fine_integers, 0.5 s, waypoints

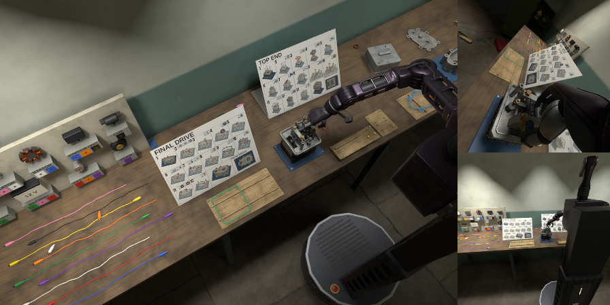R 471 71 199, 1 1 -100, 34 94 1, 15, tips 14 20 91, 14 60 91, 5 36 62, -8 34 55, -18 33 50. Base. Camera -44 699 1407, 44 -20 -88, -49 -87 -5
47054,7103,19915,5395,30880,111,1543,1380,1992,9063,1394,5975,9117,536,3617,6217,-792,3407,5545,-1752,3322,5030,0,0,0

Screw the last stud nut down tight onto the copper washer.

47065,7108,19910,5406,30883,107,302,1513,2975,8818,1603,4848,8949,540,3697,6156,-876,3398,5493,-1771,3287,4932,-2,7,0
